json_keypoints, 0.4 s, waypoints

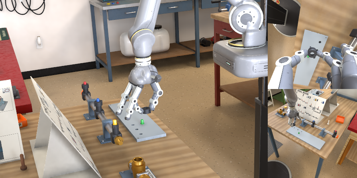R 447 -53 111, 0 0 -100, 95 33 0, 26, tips 0 -26 175, 30 100 175, 0 23 178, -30 105 172. Base. Camera 786 1535 735, -17 -93 -32, -98 21 -7
{"arm": {"points": [446.5, -52.8, 231.5, 424.7, -60.7, 111.5, 468.7, -45.5, 111.5], "thumb": [0.0, -26.4, 175.4], "index": [30.3, 99.8, 174.6], "middle": [0.0, 23.4, 177.7], "ring": [-30.3, 104.8, 172.1]}, "base": [0.0, 0.0, 0.000]}

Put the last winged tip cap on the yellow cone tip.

{"arm": {"points": [483.3, -22.8, 266.6, 476.2, -37.0, 146.7, 489.7, -8.6, 146.6], "thumb": [0.0, -15.6, 171.7], "index": [30.3, 98.9, 175.2], "middle": [0.0, 6.5, 171.8], "ring": [-30.3, 102.8, 173.1]}, "base": [-0.1, 0.0, 0.000]}
